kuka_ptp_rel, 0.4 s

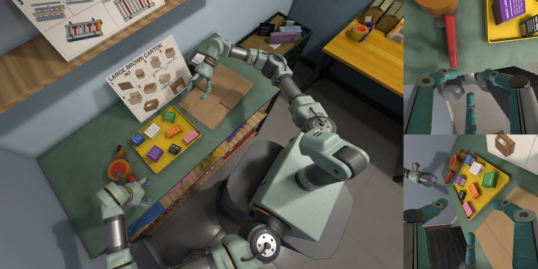R joints 80 44 -70 68 -79 90 -94, 601 -177 996, 4 82 -58, -3 -57 -82, 90, tips 0 -56 147, 45 26 147, -45 26 147. L joints 104 62 -101 99 -106 99 -72, 488 340 947, 4 -19 -98, 21 -96 19, 56, tips 0 36 147, 31 -18 147, -31 -18 147. Torso joints 306. Base. Camera 193 248 1782, 27 -30 -91, -81 -59 -5

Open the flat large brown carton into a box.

R: GRIP(77.0)
R: SET_thumb({thumb_x 0.0, thumb_y 4.9, thumb_z 0.0})
R: SET_index({index_x -4.3, index_y -3.3, index_z 0.0})
R: SET_middle({middle_x 4.3, middle_y -3.3, middle_z 0.0})
L: GRIP(55.7)
